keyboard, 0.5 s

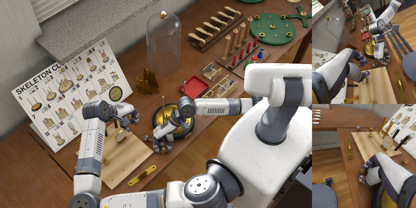R 2 1307 702, 4 91 -41, -100 0 -8, 10, tips 15 29 124, 15 64 125, 6 44 72, -10 40 64, -21 40 57. L -122 1118 709, 16 98 -9, -51 0 -86, 23, tips 15 -28 124, 24 -66 125, 7 -66 125, -10 -40 66, -21 -39 60. Base. Camera 1322, -2 81 59, 100 2 0

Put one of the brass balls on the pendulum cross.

R> r22 x10 thumb 1 1 0 middle 0 0 -4 ring 0 0 -4 little 0 0 -3
